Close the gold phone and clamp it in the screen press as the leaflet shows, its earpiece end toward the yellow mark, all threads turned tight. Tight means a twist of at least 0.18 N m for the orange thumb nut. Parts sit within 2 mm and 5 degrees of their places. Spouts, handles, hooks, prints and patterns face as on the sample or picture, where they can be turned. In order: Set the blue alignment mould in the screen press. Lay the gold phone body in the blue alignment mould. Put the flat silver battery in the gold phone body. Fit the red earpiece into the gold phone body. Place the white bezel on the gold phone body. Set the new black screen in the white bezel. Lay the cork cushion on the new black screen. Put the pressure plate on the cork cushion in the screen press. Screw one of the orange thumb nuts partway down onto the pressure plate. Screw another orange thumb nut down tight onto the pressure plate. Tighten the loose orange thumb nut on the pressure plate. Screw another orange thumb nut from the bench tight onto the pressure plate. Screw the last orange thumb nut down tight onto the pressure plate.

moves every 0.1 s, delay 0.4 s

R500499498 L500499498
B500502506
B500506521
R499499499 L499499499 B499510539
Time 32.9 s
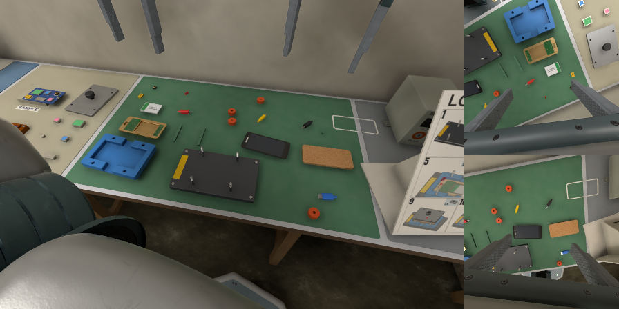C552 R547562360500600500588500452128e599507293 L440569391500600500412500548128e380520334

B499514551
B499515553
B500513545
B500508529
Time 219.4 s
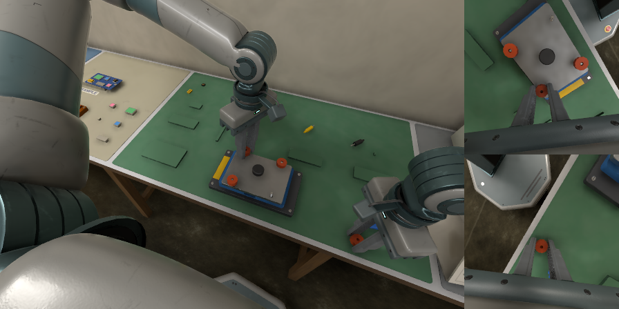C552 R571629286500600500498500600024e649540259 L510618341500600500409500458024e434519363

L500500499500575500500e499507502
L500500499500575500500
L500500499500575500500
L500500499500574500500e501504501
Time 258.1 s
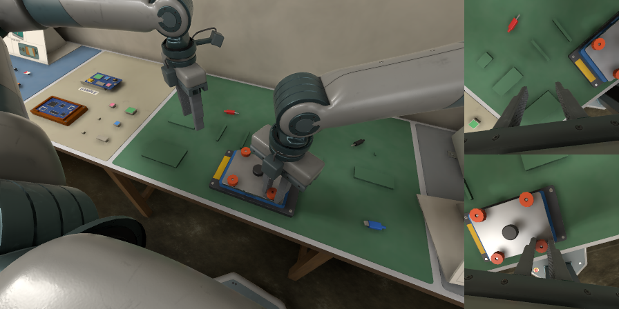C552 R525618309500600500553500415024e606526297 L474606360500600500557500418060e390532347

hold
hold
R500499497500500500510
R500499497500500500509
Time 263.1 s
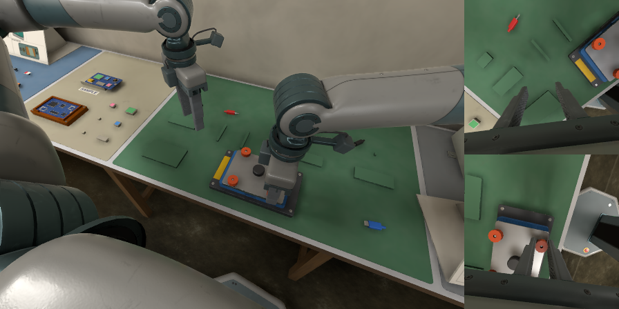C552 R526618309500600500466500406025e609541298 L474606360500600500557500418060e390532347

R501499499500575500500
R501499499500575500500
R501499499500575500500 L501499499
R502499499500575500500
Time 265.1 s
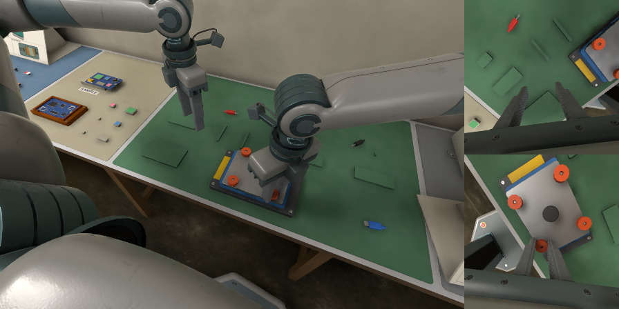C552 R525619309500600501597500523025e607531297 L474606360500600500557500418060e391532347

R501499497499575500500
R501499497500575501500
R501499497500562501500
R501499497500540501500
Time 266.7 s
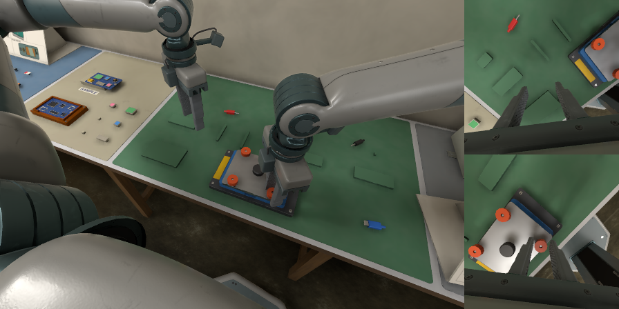C552 R525618309500600500520500402034e605525297 L474606360500600500557500418060e390532347

R500500499500429500500
R500500499500426500500
R501499499500426500500e503509501
R501499499500426500500
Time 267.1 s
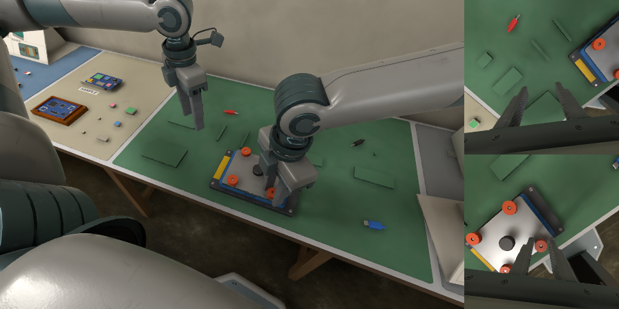C552 R525618309500600500563500422034e606527297 L474606360500600500557500418060e390532347

R501499498500425500500
R500500498500425500500
R500499499501425500500
R500499499501425500500e502505500
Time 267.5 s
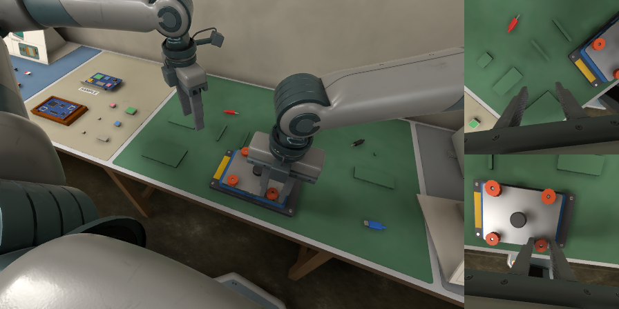C552 R525618309500600500598500482034e607530297 L474606360500600500557500418060e390532347

R501499499501425500500
R500499499500426500500
R500499499500426500500
R500499499500426500500
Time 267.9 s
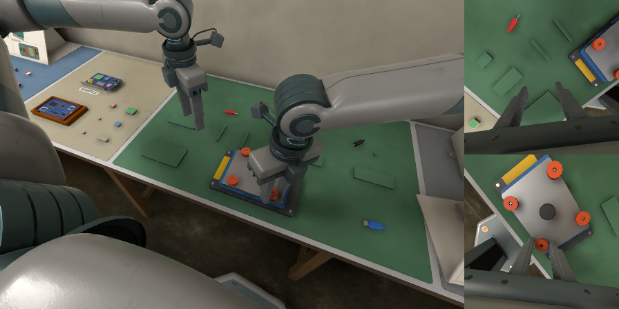C552 R525619309500600500579500561034e608533298 L474607360500600500557500418060e390532347

R501499499501425500500
R501500499501425500500e502506500
R500500498501425500500
R500499498500425500500
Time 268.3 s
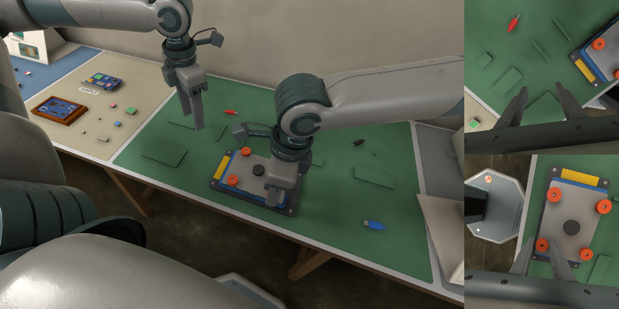C552 R525618309500600500499500600034e608535298 L474606360500600500557500418060e390532347

R500499499500425499500
R500499499500425500500
R500499499501426500500e501505500
R500499499500426500500
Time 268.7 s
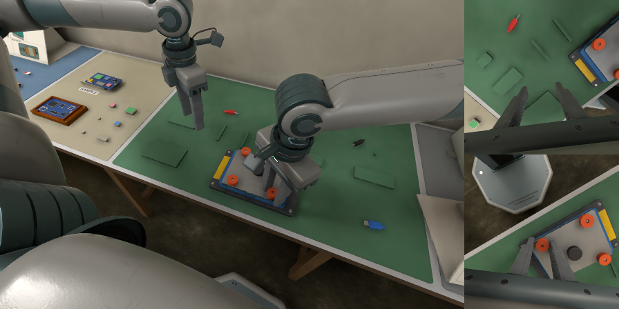C552 R525618309500600500433500574034e609537298 L474606360500600500557500418060e390532347

R501499499500426500500
R500499499500425500500
R501500499500425500500e502505500
R501500499500425500500
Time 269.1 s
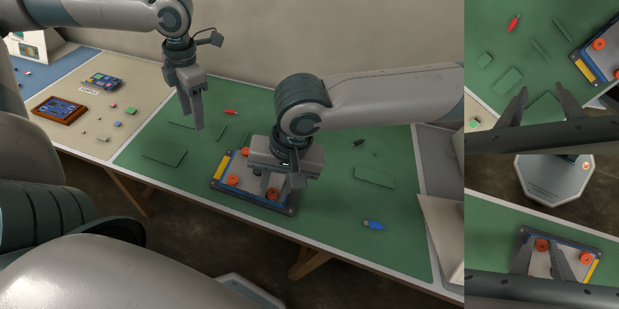C552 R525618309500600500400500501034e609538298 L474606360500600500557500418060e390532347

R500499499500429500500
R500499498500448500500
hold
hold
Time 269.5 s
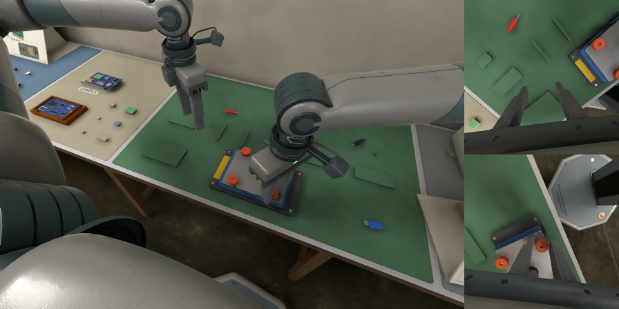C552 R526618309500600500440500420034e609540298 L474606360500600500557500418060e390532347

R500499499500496500480
hold
hold
hold
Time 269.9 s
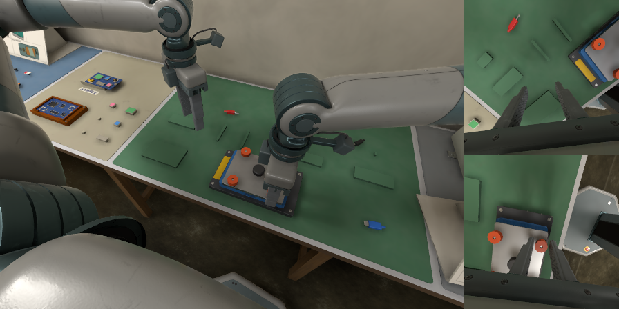C552 R525618309500600500471500404034e609541298 L474606360500600500557500418060e390532347

R500499498500504501500
R500500498500523501500
R500500498500546500500
R500500498500563500500e499496500
R500500499500571500500
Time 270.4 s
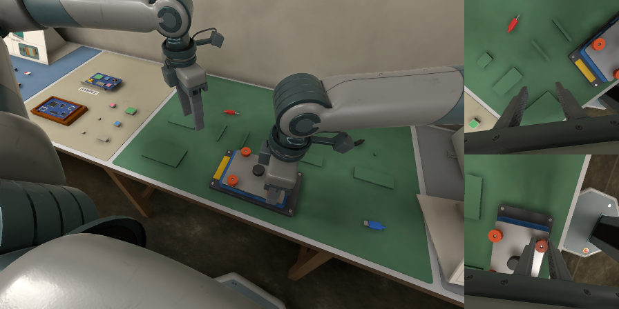C552 R525618309500600500471500404025e609541298 L474606360500600500557500418060e390532347

R500500499501573500500
R501500499501574500500
R501500499501575500500
R501500499501575500500e501494499
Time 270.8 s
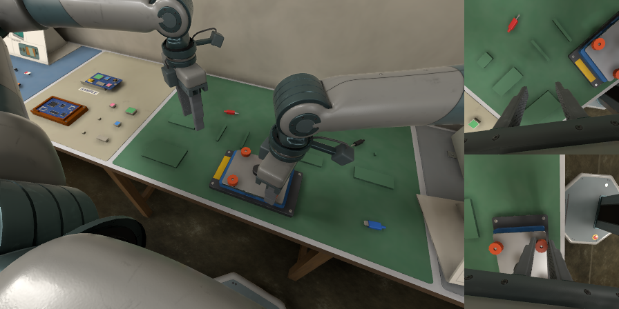C552 R525618309500600500430500428025e609540298 L474606360500600500557500418060e390532347

R501500499501575500500
R502500500501575500500
R502500499500575500500
R502499499500575500500
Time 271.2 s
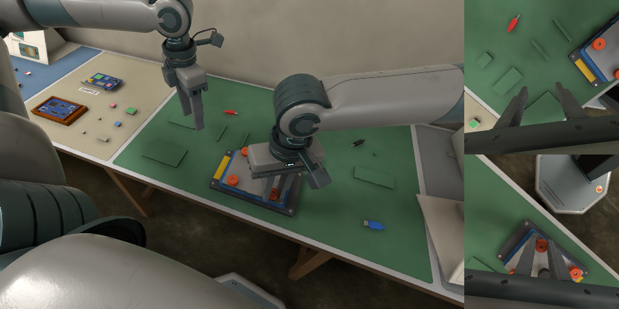C552 R525618309500600500400500502025e609539298 L474606360500600500557500418060e390532348

R503499499500575500500e499494499
R503499499500575500500
R503500499500575500500
R503500498500575500500
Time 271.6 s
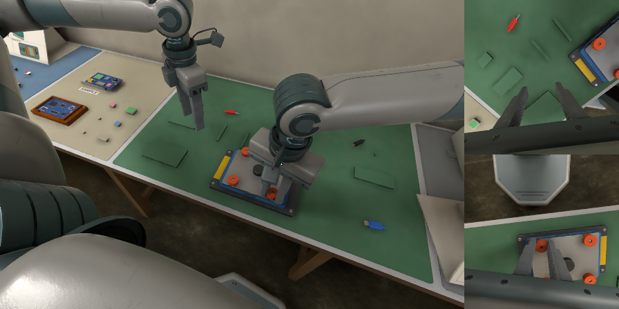C552 R525618309500600500442500581025e608537298 L474606360500600500557500418060e391532348

R503500498500575500500e499492499
R503499498500574500500
R503499497500574500500
R503499497500575500500
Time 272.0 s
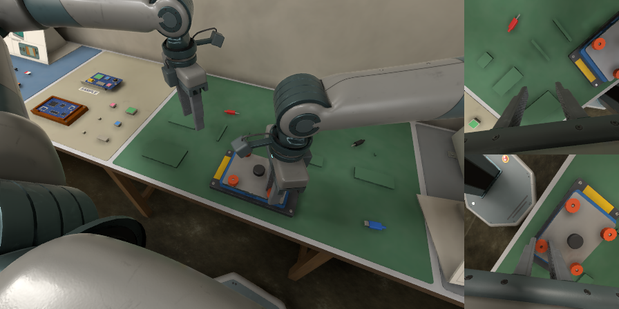C552 R525618309500600500521500598025e608535298 L474606360500600500557500418060e391532347

R503499497500575500500
R502499497500575500500e499492499
R502499496500574500500
R502499496500575500500
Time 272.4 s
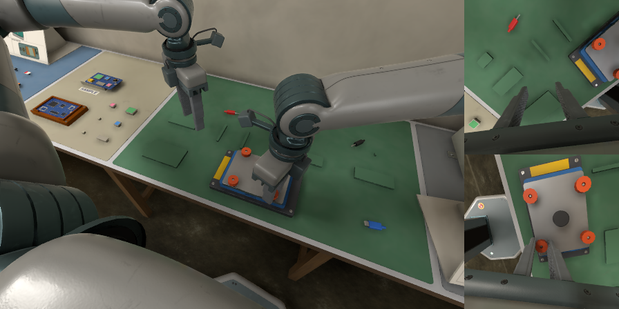C552 R525619309500600500580500560025e608533297 L474606360500600500557500418060e391532347

R501499496500575500500
R501499496500575500500e498491499
R501499496500574500500e497490499
R501499497500570500500e497490499
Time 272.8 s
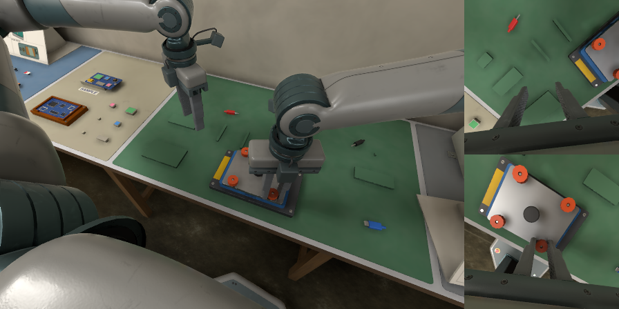C552 R525619309500600500598500481025e607530297 L474606360500600500557500418060e391532347

R500499497500551501500
R500499497500530501500
hold
hold
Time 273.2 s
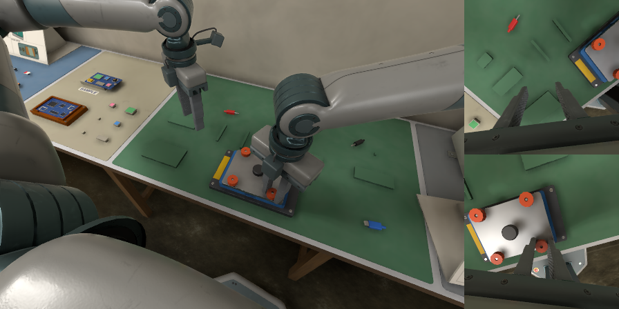C552 R526618309500600500544500410025e606527297 L474606360500600500557500418060e390532347

hold
hold
hold
R500499498500499500510
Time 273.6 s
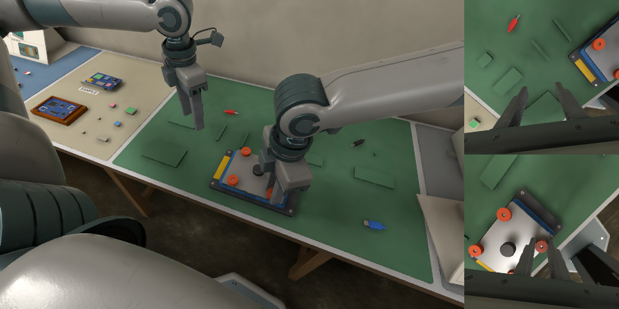C552 R526618309500600500519500402025e605526297 L474606360500600500557500418060e390532347

R500499498500499500508
R500499498
hold
R500500499500488501500
R500500499500467501500
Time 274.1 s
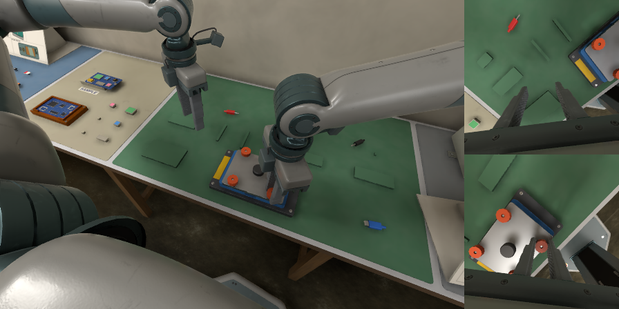C552 R526618309501600500519500402033e605526297 L474606360500600500557500418060e390532347

R500499499500447500500
R500499498500435500500
R500499499500431500500e502507501
R500499499500429500500
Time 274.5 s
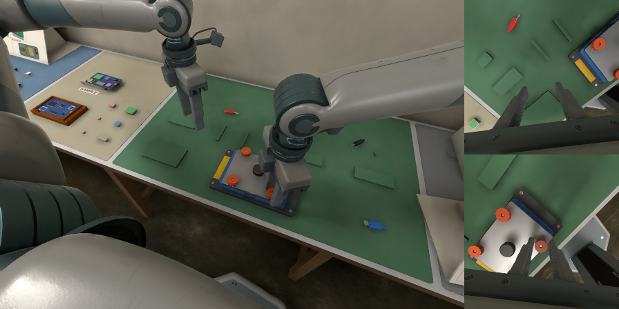C552 R526619309500600500531500405033e606526297 L474606360500600500557500418060e390532347

R501499499500429500500
R501500498500428500500
R501500498500428500500
R500499499501428500500
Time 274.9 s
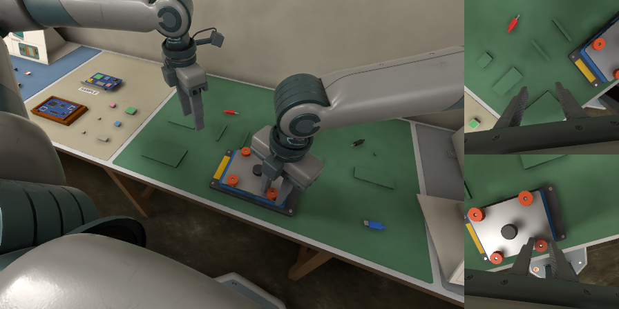C552 R525619309500600500587500450033e607529297 L474606360500600500557500418060e390532347

R500499499501429500500e500507501
R500499499501429500500
R501499499500429500500
R501499499500428500500
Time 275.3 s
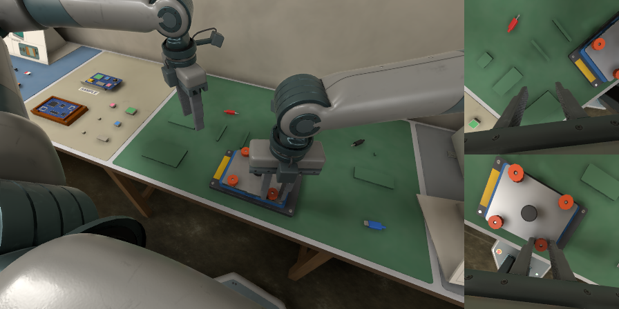C552 R525619309500600500596500527033e607532297 L474606360500600500557500418060e390532347

R501499499500428500500e499506501
R500499499501428500500
R500500499501429500500
R500500498501429500500
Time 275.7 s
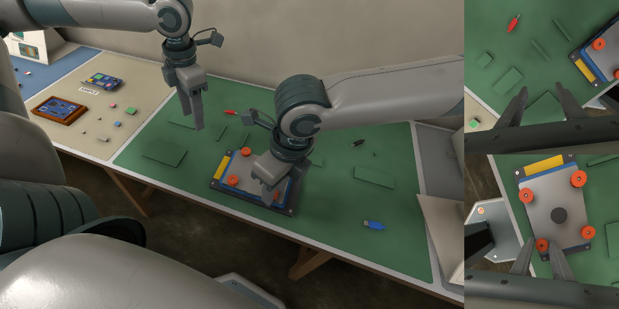C552 R525619309500600500557500582033e608535298 L474606360500600500557500418060e390532347

R500500498500429500500
R500499499500428500500e499505501
R500499499500428500500
R500499499501428500500
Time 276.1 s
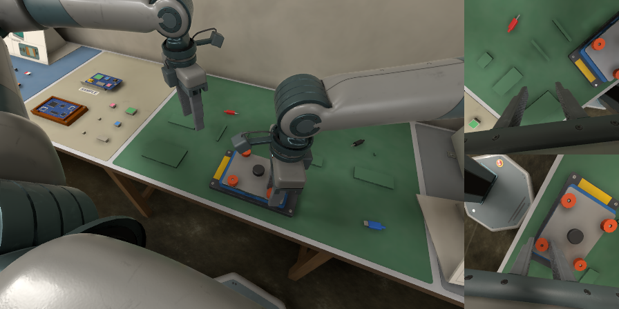C552 R525619309500600500481500598033e608537298 L474606360500600500557500418060e390532347

R501499499501429500500
R501499499501429500500
R501499499500429500500
R500499499500428500500e500502500
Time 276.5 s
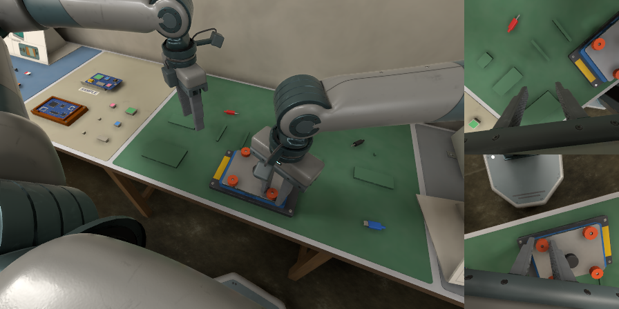C552 R525619309500600500417500555033e608538298 L474607360500600500557500418060e390532347

R500499499500428500500
R500499499500428500500
R500499498500440500500
R500500499500462500500
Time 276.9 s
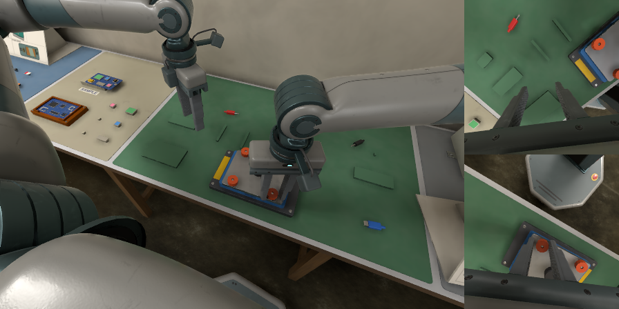C552 R525619309500600500402500480033e609540298 L474607360500600500557500418060e390532347

R500499499
hold
R500499499501498500481
hold
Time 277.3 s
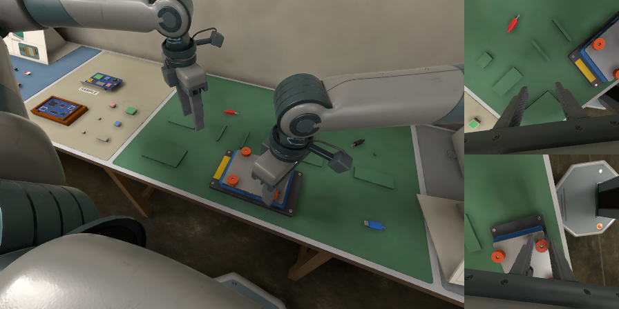C552 R525619309500600500445500417033e609540298 L474606360500600500557500418060e390532347

hold
R501499499500500500500
hold
hold
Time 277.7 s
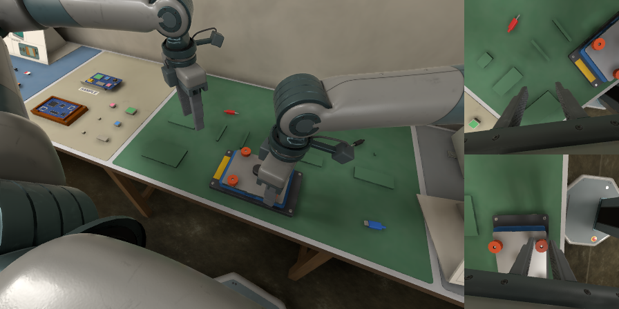C552 R525619309500600500449500414033e609541298 L474606360500600500557500418060e390532347

hold
hold
R500499498500512500500
R500499498500533500500
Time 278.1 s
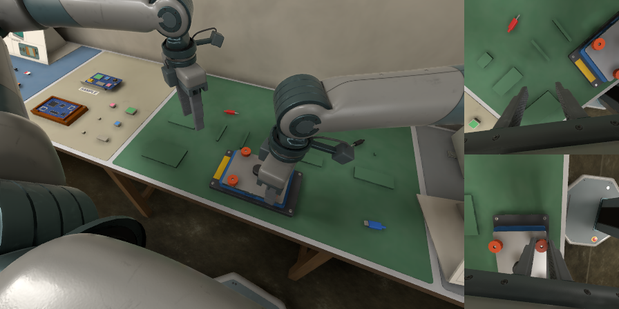C552 R525619309500600500449500414025e609541298 L474606360500600500557500418060e390532347

R500499498500552500500
R501499499500564500500e499496500
R501499499500568500500
R501499499500570501500
R501499499500571501500
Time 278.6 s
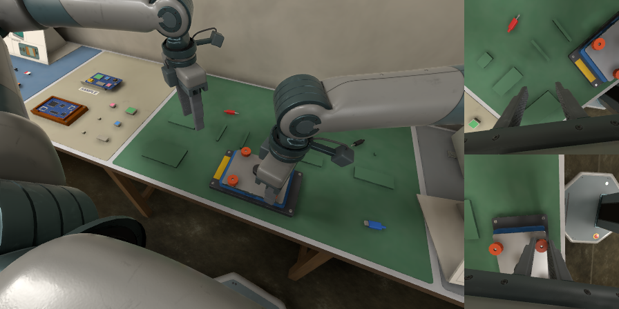C552 R525619309500600500434500425025e609540298 L474606360500600500557500418060e390532347

R501499499500571501500e499495499
R501499499500571501500
R502499499500571500500
R502499499500571500500
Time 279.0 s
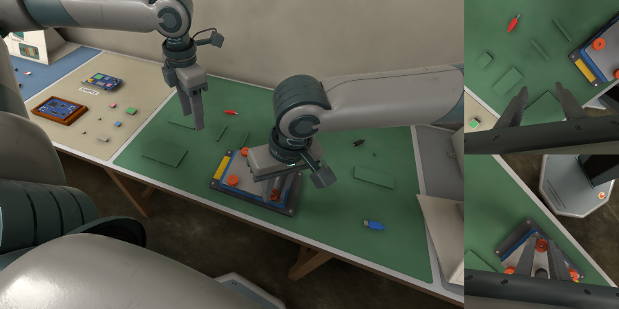C552 R525619309500600500401500490025e608539298 L474606360500600500557500418060e391532348

R502499499500571500500
R502499499500571500500
R502499499501571500500e500493499
R503499498501571500500
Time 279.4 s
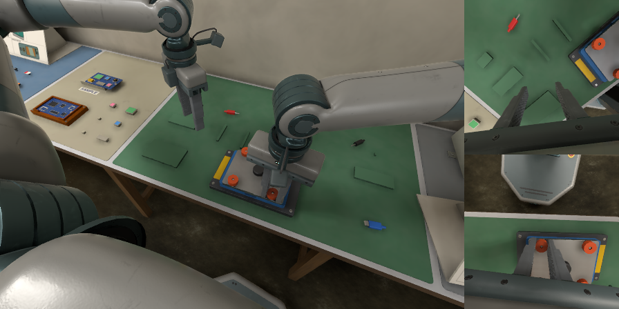C552 R525619309500600500422500563025e608537298 L474606360500600500557500418060e391532347

R503499498501571500500
R503499498500571500500
R503499498501572500500e499493499
R503499498501571500500
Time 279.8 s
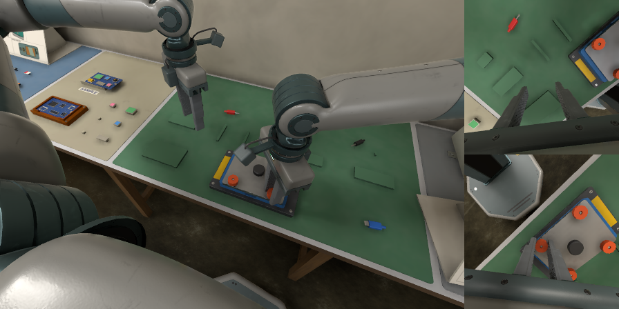C552 R525619309500600500499500600025e608535298 L474606360500600500557500418060e391532347

R502499497500571500500
R502499497500571500500
R502499497500571499500e499490499
R502499497500571500500
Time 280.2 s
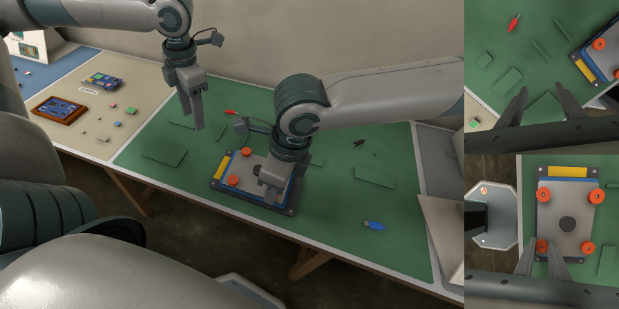C552 R525619309500600500563500577025e608534297 L474606360500600500557500418060e391532347

R502499497500571500500
R502499497500571500500
R501499497500571500500
R501498497500571500500e496492500
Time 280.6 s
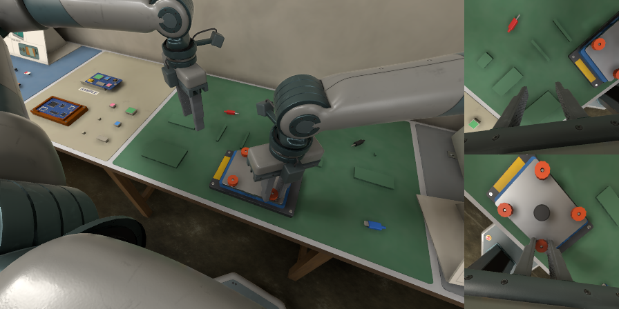C552 R525619309499600500599500510025e607531297 L474606360500600500557500418060e390532347

R501498497499571500500
R501498497499559500500
R501498497500538500500
hold
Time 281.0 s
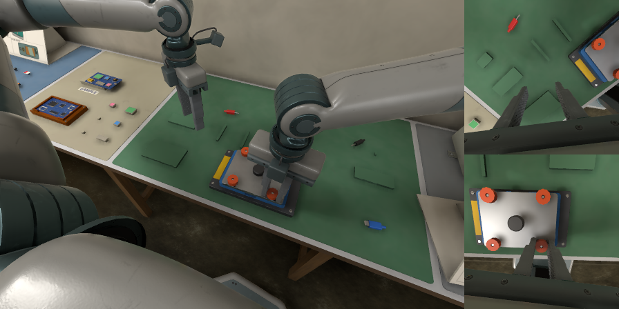C552 R525619309500600501577500437025e607529297 L474606360500600500557500418060e390532347

hold
hold
hold
R500498498500500500510
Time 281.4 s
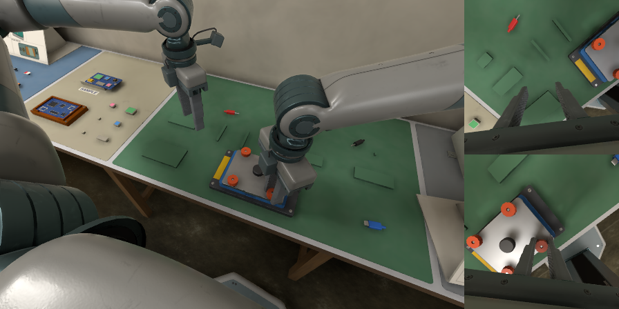C552 R526619309500600501528500404025e606527297 L474606360500600500557500418060e390532347

R500498498500500500508
R500499498500496500500
R500500499500476500500
R500500499500454500500e503504500
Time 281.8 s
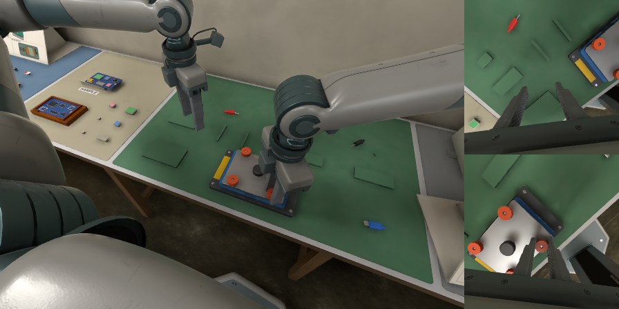C552 R526619309500600500525500403030e606527297 L474606360500600500557500418060e390532347

R501499499500437500500
R501499498500429500500
R500499498500426500500
R500500499500424500500
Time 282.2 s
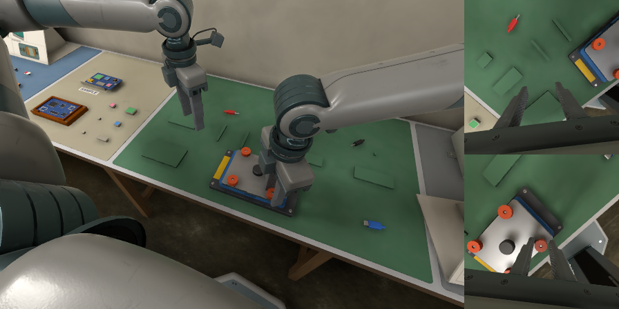C552 R525619309500600500544500410033e606528297 L474606360500600500557500418060e390532347

R500500499500424500500
R501499499500424499500e502507501
R500499499500425500500
R500499499500425500500
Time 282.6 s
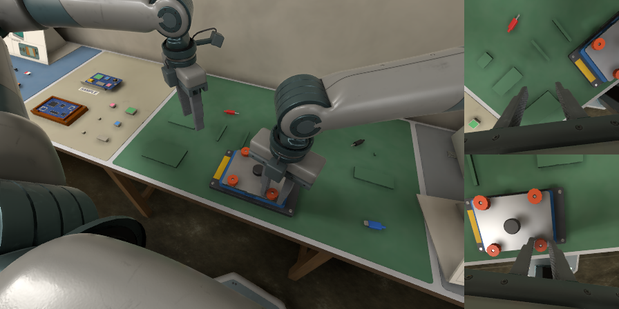C552 R525619309500600500595500469033e607530297 L474606360500600500557500418060e390532347

R500499499500425500500
R501499499501424500500e502506500
R501499499501424500500
R501499499501428500500
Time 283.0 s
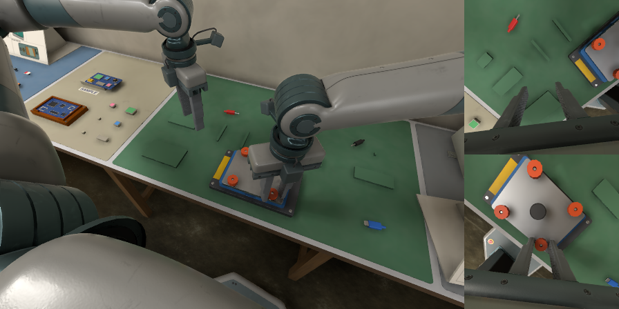C552 R525619309500600500591500541033e608533298 L474606360500600500557500418060e390532347

R500499499500448500500
R500499499500470500500
hold
R500500498501496500481
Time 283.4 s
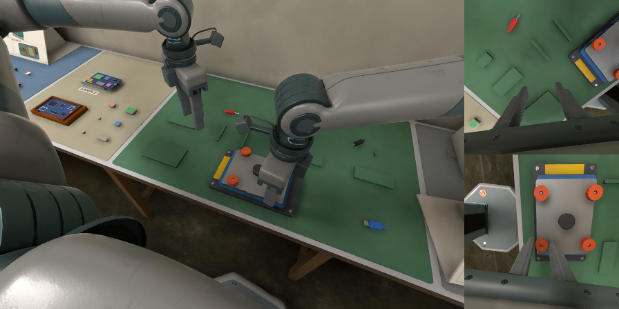C552 R526618309500600500531500595033e608535298 L474606360500600500557500418060e390532347

hold
hold
hold
R500500498500504500500
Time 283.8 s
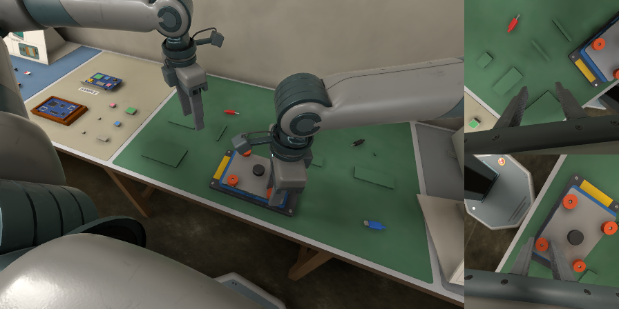C552 R525618309500600500496500600025e608536298 L474606360500600500557500418060e390532347

R500500498500523500500
R500500498500545500500
R500500498500563500500e498494500
R500500498500571500500
R500500498500573500500
